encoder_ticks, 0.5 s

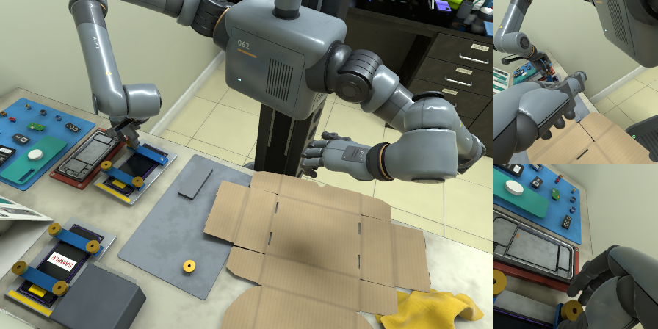R joints 107 69 -111 114 -88 98 -23, 428 -235 874, -1 0 -100, -14 -99 0, 29, tips 17 24 124, 26 70 125, 6 69 125, -13 40 67. L joints -12 67 45 134 136 -103 -30, 296 287 1003, -20 -11 -97, -12 99 -9, 0, tips 67 -95 79, 27 -81 105, 6 -85 111, -16 -79 106. Torso joints 546. Camera 755 349 1516, -55 -33 -77, -57 82 5
3266,2830,784,3342,1042,3166,1785,29,17,24,124,26,70,125,6,69,125,-13,40,67,1909,2815,2563,3570,3601,873,1706,0,67,-95,79,27,-81,105,6,-85,111,-16,-79,106,546

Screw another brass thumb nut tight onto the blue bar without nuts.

3333,3057,742,3592,729,2916,1235,29,17,24,124,25,70,125,6,69,125,-13,40,67,1910,2816,2563,3570,3601,873,1707,0,67,-95,79,28,-81,105,6,-85,111,-16,-79,105,546
